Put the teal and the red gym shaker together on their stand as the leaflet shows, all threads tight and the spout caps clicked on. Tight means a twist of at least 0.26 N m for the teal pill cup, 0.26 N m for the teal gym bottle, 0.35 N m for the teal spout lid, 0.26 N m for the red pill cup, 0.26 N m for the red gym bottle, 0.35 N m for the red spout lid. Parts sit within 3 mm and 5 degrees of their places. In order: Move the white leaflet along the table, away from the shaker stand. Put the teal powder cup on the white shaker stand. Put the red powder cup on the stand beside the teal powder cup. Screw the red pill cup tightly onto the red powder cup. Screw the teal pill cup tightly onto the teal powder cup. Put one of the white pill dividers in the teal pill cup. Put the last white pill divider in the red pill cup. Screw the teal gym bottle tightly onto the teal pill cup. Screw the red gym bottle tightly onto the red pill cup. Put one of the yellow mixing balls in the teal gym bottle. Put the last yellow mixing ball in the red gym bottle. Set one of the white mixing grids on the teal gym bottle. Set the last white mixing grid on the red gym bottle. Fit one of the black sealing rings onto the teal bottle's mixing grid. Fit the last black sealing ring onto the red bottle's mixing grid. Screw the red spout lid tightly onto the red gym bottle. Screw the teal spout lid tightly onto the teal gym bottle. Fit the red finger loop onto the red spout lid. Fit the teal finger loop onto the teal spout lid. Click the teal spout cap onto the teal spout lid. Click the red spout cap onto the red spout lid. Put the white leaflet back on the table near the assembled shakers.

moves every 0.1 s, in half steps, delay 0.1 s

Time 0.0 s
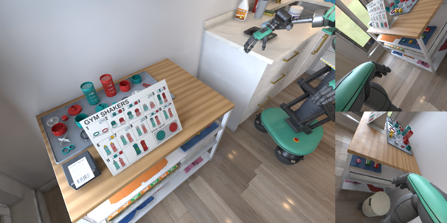C549 R641645514500600501402500479096t515488623i521606624m504606625r487607622l472604602e710631583 L689648404500600501598500522096t515512623i521394624m504394625r487393622l472396602e780632367

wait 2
Li501500500r500511501l500502501
Li502500500m501500500r500542494l502524507
Li502500500m502500500r502563467l506554496
Lr503551448l507561468
Ll505539455
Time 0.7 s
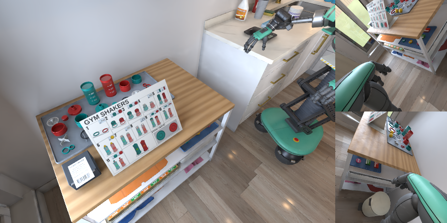C549 R641645514500600501402500479096t515488623i521606624m504606625r487607622l472604602e710631583 L689648404500600501598500522096t515512623i523395624m505394625r488437613l474423609e780632367

Ll501511465
Ll500500486
Lr500499495l501500495
Ll501499496
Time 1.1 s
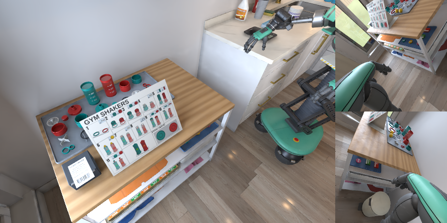C549 R641645514500600501402500479096t515488623i521606624m504606625r487607622l472604602e710631583 L689648404500600501598500522096t515512623i523394624m506394625r490461571l478462563e780632367

Ri501500500r500489501l500498501 Ll500499497
Ri502500500m501500500r500458494l502476507
Ri502500500m502500500r502437467l506446496
Rm502500500r503449447l507439468
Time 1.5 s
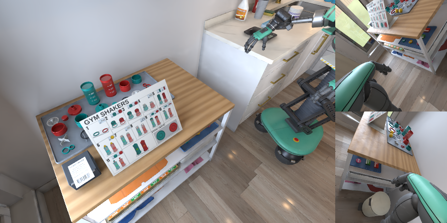C549 R641645514500600501402500479096t515488623i522605624m504606625r487590622l472598605e710631583 L689648404500600501598500522096t515512623i523394624m506394625r490460566l479461560e780632367

Rr502477457l505461455
Rl501489465
Rr500500496l500500486
Rr500500498l500502495
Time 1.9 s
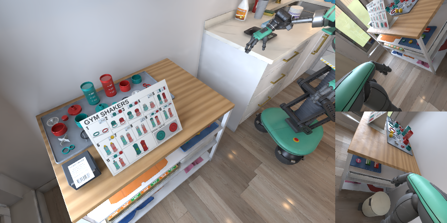C549 R641645514500600501402500479096t515488623i523606624m506606625r490540571l479538566e710631583 L689648404500600501598500522096t515512623i523394624m506394625r490460566l478461560e780632367

R500500498r500500498l500501497
R503498492496500499500r500500498
R506498483490500497500r500500498
R508496471482500496500r500500498l501500499e500496502
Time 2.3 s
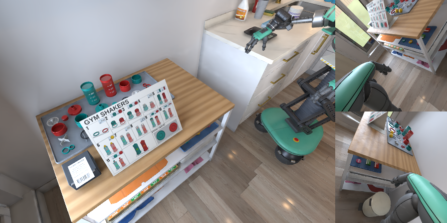C549 R641645513500600499402500479096t515488623i523606624m506606625r490540569l478539561e709631583 L689648404500600501598500522096t515512623i523394624m506394625r490460566l478461560e780632367

R512494459477500493500e498494502
R519490450469500490500e498496500
R525486439464500485500r500501499e498496498
R530480429456500482500e496494497
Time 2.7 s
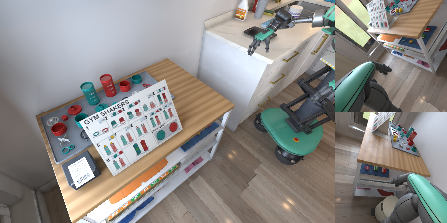C549 R644644504506598482402502478096t515488623i523606624m506606625r490540567l479539560e709631583 L689648404500600501598500522096t515512623i523394624m506394625r490460566l478461560e780633367

R535472422451502475500e496496497
R542464419446504468500e496496497
R546450416441506461500e496492497
R550438418438508453500e496494499
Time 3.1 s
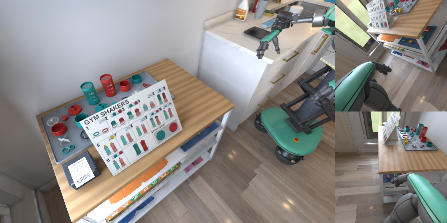C549 R652638486521584449403511478096t515488623i523606624m506606625r490540566l479539560e708629582 L689648404500600501598500522096t515512623i523394624m506394625r490460566l478461560e780632367

R551424422433508444500e496494499
R550414428432510436500e496494497
R543400437432510426500e496492497
R535392448431510416500e496490497
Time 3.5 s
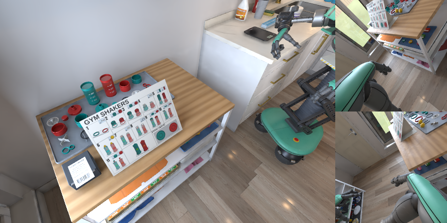C549 R664620467541537417411537472096t515488623i523606624m506606625r490540566l479539560e707628581 L689648404500600501598500522096t515512623i523394624m506394625r490460566l478461560e780633367

R521388463432510406500e495492495
R503388476435510398500e494492497
R485394490437508388500e495492495
R465404501438506382500e495490495
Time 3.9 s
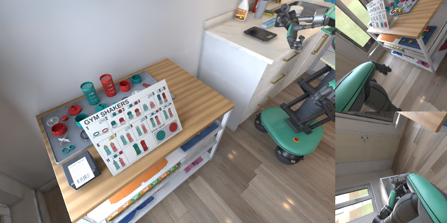C549 R668594458534465413446568451096t515488623i523606624m506606625r490540566l479539560e706625580 L689648404500600501598500522096t515512623i523394624m506394625r490460566l478461560e780633367

R449418507440504379500e493488493
R432432511440504377500e489484488
R420444511443504375500
R412458506442506377500
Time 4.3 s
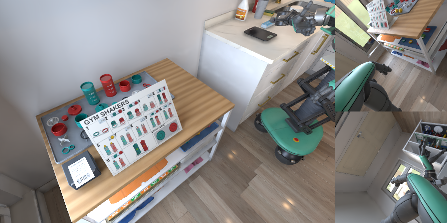C549 R656573460476423441506560420096t515488623i523606624m506606625r490540566l479539560e704622578 L689648404500600501598500522096t515512623i523394624m506394625r490460566l478461560e780632367

R411470502444508379500
R420486497446510381500
R432504495449514386500e479444461
R451522491455518389500e483438463
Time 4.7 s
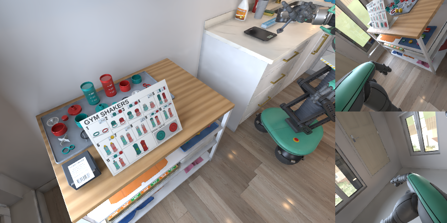C549 R635568462414457472531500405096t515488623i523606624m506606625r490540566l479539560e699614572 L689648404500600501598500522096t515512623i523394624m506394625r490460566l478461560e780632367

R469534492458522393500e489434466
R487546494462526398500e493438467
R502550500465530402500e496440467
R518558504471534407500e500442470
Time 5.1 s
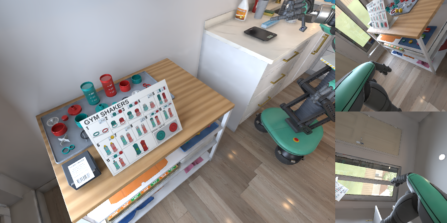C549 R626578461404527489498455411096t515488623i523606624m506606625r490540566l479539560e696601564 L689648404500600501598500522096t515512623i523394624m506394625r490460566l478461560e780633367

R527558508474536412500e504446474
R533560511475538418500e503458476
R535558513477538422500e503468480
R539554513478538428500e504476484 Le500498500
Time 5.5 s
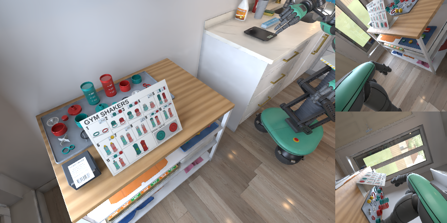C549 R633593462440580498445456429096t515488623i523606624m506606625r490540566l479539560e697590559 L689648404500600501598500522096t515512623i523394624m506394625r490460566l478461560e780633367

R540546514481538435500e504480486
R541538512484536439500e502484484
R541526508489534446500e504482486
R539522507492530453500e502486486
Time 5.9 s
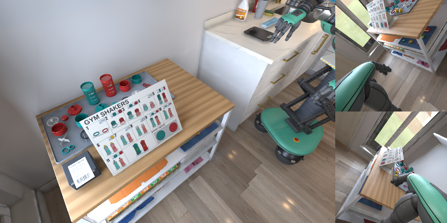C549 R643604465485599494412484455096t515488623i523606624m506606625r490540566l479539560e698586556 L689648404500600501598500522096t515512623i523394624m506394625r490460566l478461560e781632367

R535512507493528461500e503484490 L500496500
R531512508497524465500e503492494
R527508506498520471500e501494492
R522504505499516478500e501492492
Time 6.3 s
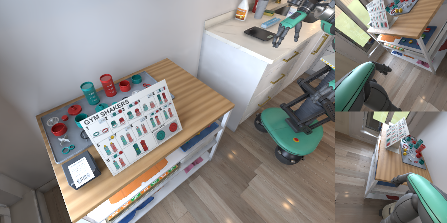C549 R652608466515598489404512475096t515488623i523606624m506606625r490540566l479539560e698583554 L689648404500600501598500522096t515512623i523394624m506394625r490460566l478461560e780632367

R516502502500512484500e503490494
R512500502499508490500
hold
hold
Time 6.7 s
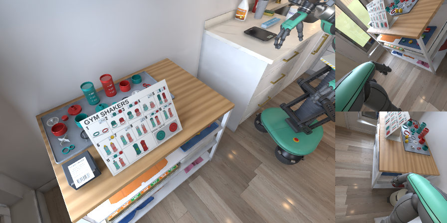C549 R656609467526596486404523483096t515488623i523606624m506606625r490540566l479539560e698581554 L689648404500600501598500522096t515512623i523394624m506394625r490460566l478461560e781632367

hold
hold
L499488492
L498476484
L494456469
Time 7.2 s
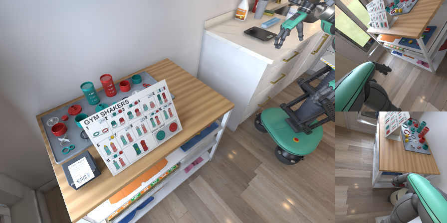C549 R656609467527595486404524484096t515488623i523606624m506606625r490540566l479539560e698582554 L688647403500600501598500522096t515512623i523394624m506394625r490460566l478461560e780632367

L490436454
L489430450
L492436454498500500500
L494452467
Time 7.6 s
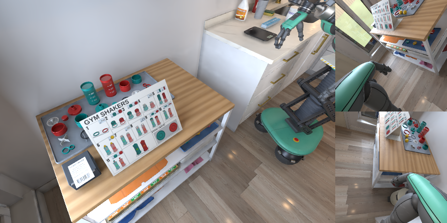C549 R656609467527595486404524484096t515488623i523606624m506606625r490540566l479539560e698582554 L687635395500600501598500522096t515512623i523394624m506394625r490460566l478461560e778628367

L497470479
L497486492
L498496498
L500500500
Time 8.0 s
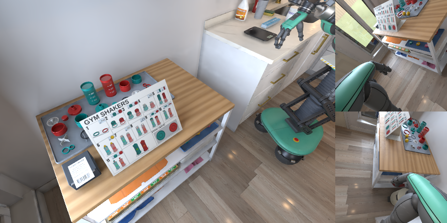C549 R656609467527595486404524484096t515488623i523606624m506606625r490540566l479539560e698582554 L685628390500600500598500521096t515512623i523394624m506394625r490460566l478461560e775626366

hold
hold
B501502499
B502504498
B504507496
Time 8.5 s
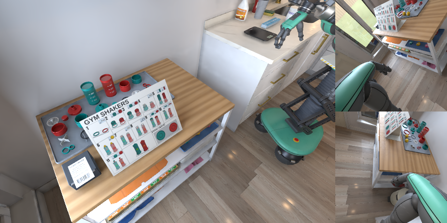C549 R656609467526595485404524484096t515488623i523606624m506606625r490540566l479539560e698582553 L685628389500600500598500521096t515512623i523394624m506394625r490460566l478461560e775626366

B506510495
B508514493
B510517491
B512520490
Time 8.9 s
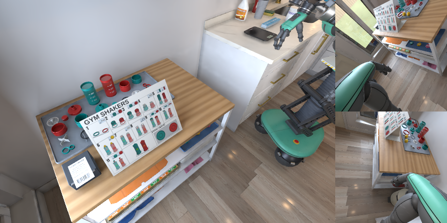C549 R654609464526595485404524486096t515488623i523606624m506606625r490540566l479539560e698582550 L682628386500600500598500520096t515512623i523394624m506394625r490460566l478461560e771626362

B513522488
B515525486
B517528485
B519531484
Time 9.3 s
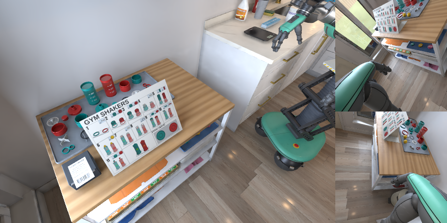C549 R649609458526595484404524490096t515488623i523606624m506606625r490540566l479539560e697582543 L674628379500600500599500516096t515512623i523394624m506394625r490460566l478461560e763626352

B520533483
B522536481
R500500500 B523539479
B525541478
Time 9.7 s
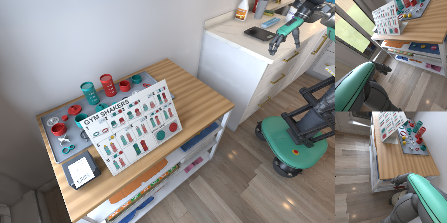C549 R642609449525595483403524495096t515488623i523606624m506606625r490540566l479539560e694582532 L662628369500600500599500510096t515512623i523394624m506394625r490460566l478461560e750626338

B526543477
R500500500500500498500 B528546476
B529548475
B530549474
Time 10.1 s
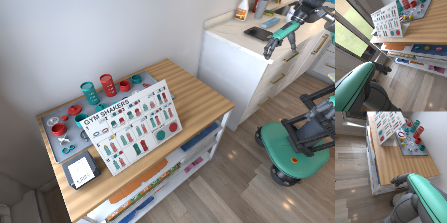C549 R632609438524595481403525502096t515488623i523606624m506606625r490540566l479539560e690582518 L646628357500600500600500503096t515512623i523394624m506394625r490460566l478461560e732626320

B531551473
B533554472
B534555471
B535556470
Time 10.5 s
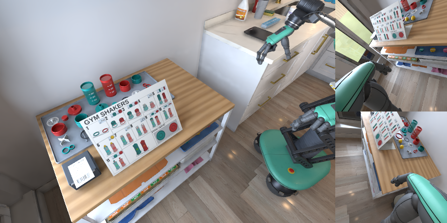C549 R619609427522595479404525510096t515488623i523606624m506606625r490540566l479539560e683582501 L626628344500600500600500495096t515512623i523394624m506394625r490460566l478461560e710626301

B536558469
R498500500 B537560468
B537561468
B538561467
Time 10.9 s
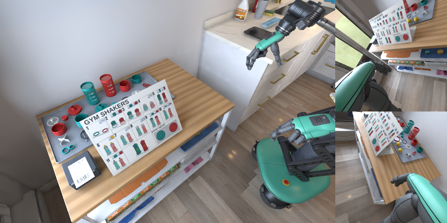C549 R603609415520595477405525519096t515488623i523606624m506606625r490540566l479539560e674582483 L603628332500600500599500485096t515512623i523394624m506394625r490460566l478461560e682626281

B539562467
B539563466
B539564466
B540564466
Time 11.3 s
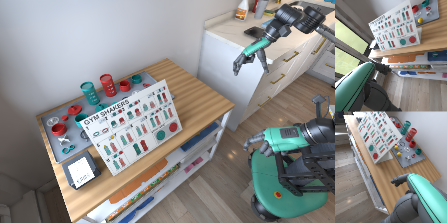C549 R585609404518595475408525529096t515488623i523606624m506606625r490540566l479539560e663582465 L576628322500600500597500475096t515512623i523394624m506394625r490460566l478461560e650626263

B540565466
B540565465
B541565465
B541565466
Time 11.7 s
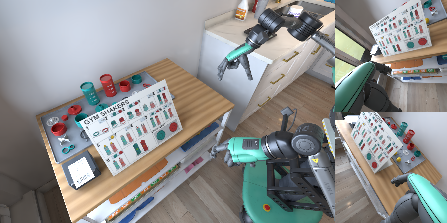C549 R565609395515595473411525538096t515488623i523606624m506606625r490540566l479539560e649582447 L548628314500600500594500465096t515512623i523394624m506394625r490460566l478461560e615626248

B540564466
B540564466
B539564466
B539563466
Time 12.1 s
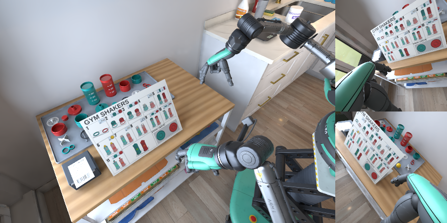C549 R545609388512595472415525547096t515488623i523606624m506606625r490540566l479539560e634582431 L519628309500600500590500456096t515512623i523394624m506394625r490460566l478461560e579626237

B539562467
B538561468
B537560468
B536559468
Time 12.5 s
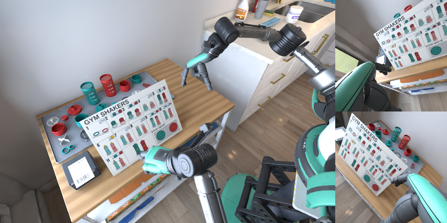C549 R524609383509595471421525555096t515488623i523606624m506606625r490540566l479539560e617582417 L491628308500600500585500447096t515512623i523394624m506394625r490460566l478461560e543626229

B536558469
B535556470
B534555471
B532553472
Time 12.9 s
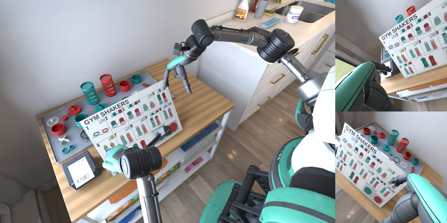C549 R505609381507595470426525563096t515488623i523606624m506606625r490540566l479539560e601582406 L465628309500600500579500439096t515512623i523394624m506394625r490460566l478461560e510626226

B531551473
B530549474
B529548475
R501500501 B527545476
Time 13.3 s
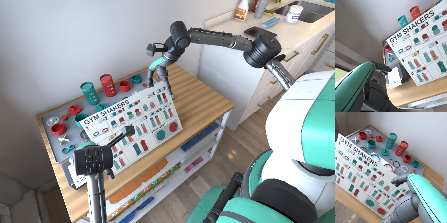C549 R491609380504595470431525568096t515488623i523606624m506606625r490540566l479539560e585582397 L445628311500600500575500434096t515512623i523394624m506394625r490460566l478461560e480626225

B526543477
B525541479
B523538480
B521535481
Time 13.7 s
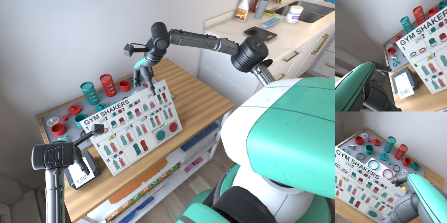C549 R474609380502595469436525573096t515488623i523606624m506606625r490540566l479539560e572582391 L424628315500600500570500428096t515512623i523394624m506394625r490460566l478461560e454626226

B520533482
B518531484
B517528486
B515525487
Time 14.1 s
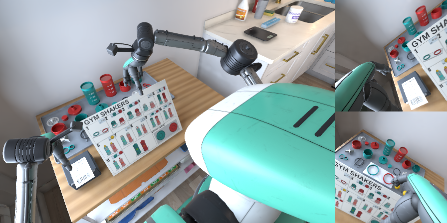C549 R465609381501595469440525576096t515488623i523606624m506606625r490540566l479539560e561582386 L412628318500600500566500425096t515512623i523394624m506394625r490460566l478461560e435626229

B513522488
B511519490
B509515492
B508512493
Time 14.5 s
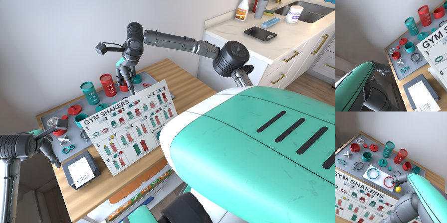C549 R457609382500595469443525578096t515488623i523606624m506606625r490540566l479539560e554582384 L402628321500600500563500423096t515512623i523394624m506394625r490460566l478461560e422626231

B506510495
B504507497
B502504498
hold
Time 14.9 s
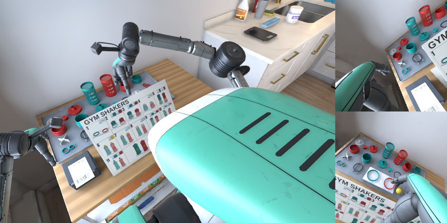C549 R454609383499595469444525579096t515488623i523606624m506606625r490540566l479539560e551582383 L397628323500600500562500422096t515512623i523394624m506394625r490460566l478461560e416626232

hold
hold
hold
hold
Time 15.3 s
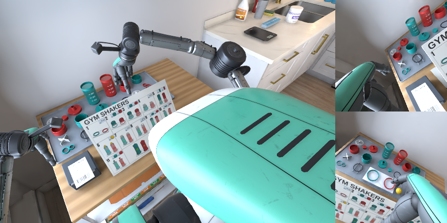C549 R454609383499595469444525579096t515488623i523606624m506606625r490540566l479539560e550582383 L397628323500600500562500422096t515512623i523394624m506394625r490460566l478461560e416626232

R500506500497500501500t500502501i500495501m500498500
R502514501494502498500t500507501i500489501m500492500
R502526504489502498500t500511501i500486501m500488500
R502532504485502497500t500513501i501488500m500488500
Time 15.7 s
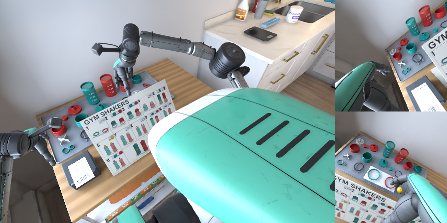C549 R454611383499594466445528579091t515493624i523597626m506601625r490540566l479539560e550583383 L397628323500600500562500422096t515512623i523394624m506394625r490460566l478461560e416626232

R501528503487502498500t500512500i501489500m500488500
R499518502493502500500t500512500i500489500m500488500
R500510500t500512500i500490500m500488500
Rt500510500i500495500m500490500
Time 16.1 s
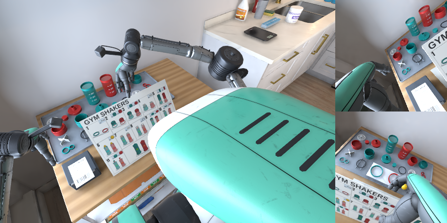C549 R454617383500591459446534577061t515508624i524582626m506585625r490540566l479539560e550586384 L397628323500600500562500422096t515512623i523394624m506394625r490460566l478461560e416626232

Rt500504500i500497500m500495500
Rt500503500m500497500
R500500500t500503500i500497500m500498500
R500510500t500501500i500499500m500499500
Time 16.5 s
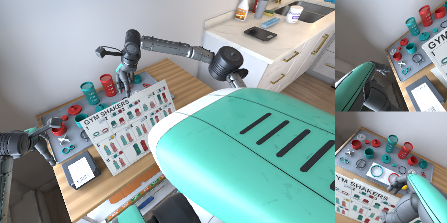C549 R454617383500591459446534577048t515515625i524578626m506578625r490540566l479539560e551587385 L397628323500600500562500422096t515512623i523394624m506394625r490460566l478461560e416626232

R500522500t500505499i500497499m500497499r500500499
R500530500t499500500i500501500m501500500r500500499
R499536502t500499500i500501500m500501500r500499500
R499538502r500500501
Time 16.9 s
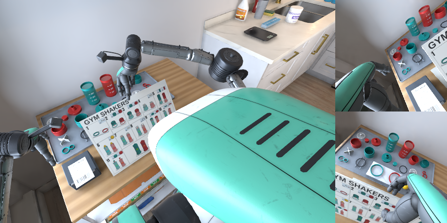C549 R454621383500591459446534577042t515518624i524575625m506576625r490540566l479539560e551589385 L397628323500600500562500422096t515512623i523394624m506394625r490460566l478461560e416626232

R500536500t500499500
R501532498e505508503
R501526498e503504502
R501518498r500500499
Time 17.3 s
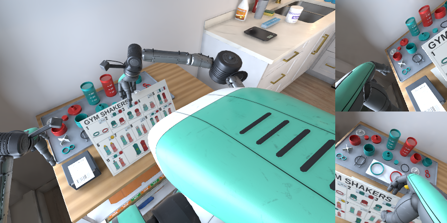C549 R454630383500591459446534577046t515516624i524577625m506578625r490540567l479539560e552592386 L397628323500600500562500422096t515512623i523394624m506394625r490460566l478461560e416626232

R500512500
hold
R502502501498500499500
hold
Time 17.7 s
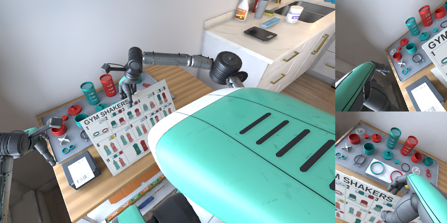C549 R454632383500591459446534577046t515516624i524577625m506578625r490540566l479539560e552593387 L397628323500600500562500422096t515512623i523394624m506394625r490460566l478461560e416626232

hold
Rt500503500i500497500m500497500
Rt500505500i500495500m500495500
Ri500495500
Rt500504500i500495500m500495500
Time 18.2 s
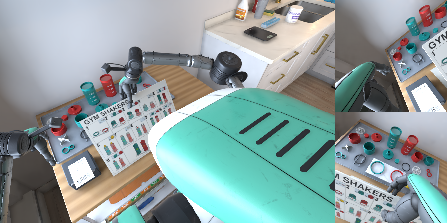C549 R454632383500591458446535577039t515520624i524573625m506574625r490540566l479539560e552593387 L397628323500600500562500422096t515512623i523394624m506394625r490460566l478461560e416626232

Rt500504500i500495500m500495500
Rt500504500i500495500m500495500
Rt500504500i500495500m500495500
Rt500504500i500495500m500495500
